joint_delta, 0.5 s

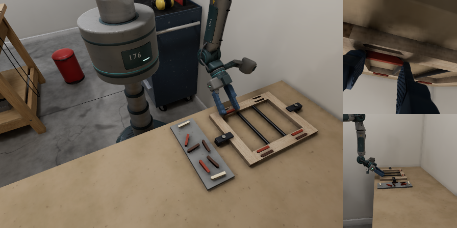R joints -34 73 112 37 -57 9, 569 215 42, 80 -7 -60, 15 99 8, 51. Torso joints 408. Base. Camera 892 -312 628, -57 37 -73, 58 81 -5

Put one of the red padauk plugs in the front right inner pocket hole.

R499501500502498497515 B500500500
